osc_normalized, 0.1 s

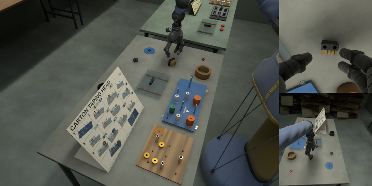R 618 -392 113, -1 2 -100, -77 -64 -1, 55, tips 0 -39 176, 15 38 178, -15 38 178. Base. Camera 760 756 903, 5 -69 -73, -100 -8 0

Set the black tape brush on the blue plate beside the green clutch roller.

[0.001, -0.013, -0.024, 0.000, 0.000, 0.000, 0.28, 0.000, 0.000, 0.000, 0.000, 0.000, 0.000, 0.000, 0.000, 0.000, 0.000, 0.000, 0.000]
